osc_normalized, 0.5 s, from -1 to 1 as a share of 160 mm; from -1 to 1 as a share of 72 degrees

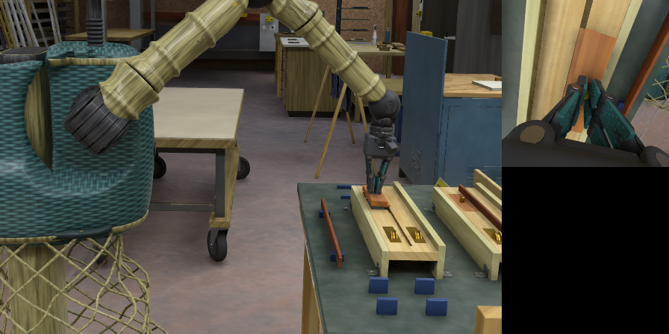R 812 -81 110, -7 -1 -100, -99 14 6, 8. Base. Camera 228 -1883 619, 12 96 -24, 99 -12 2

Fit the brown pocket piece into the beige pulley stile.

[0.019, 0.014, -0.045, 0.004, -0.011, 0.000, 0.99, 0.000, 0.000, 0.000]
